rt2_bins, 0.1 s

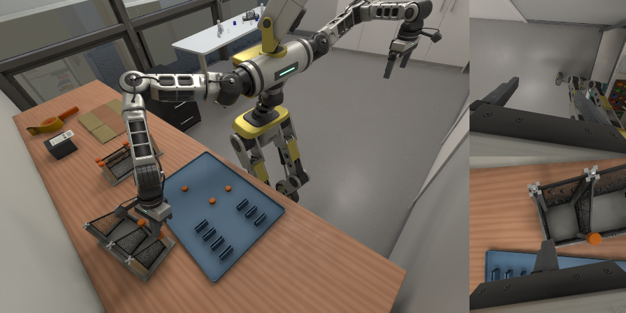R 217 -660 927, 13 -32 -94, -92 -38 0, 0. L 300 431 1069, 0 0 -100, 0 -100 0, 110. Base. Camera 676 -583 1551, -63 34 -70, 58 80 -13

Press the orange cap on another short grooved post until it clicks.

0 128 128 126 128 128 128 255 128 128 128 128 128 128 0 128 128 128
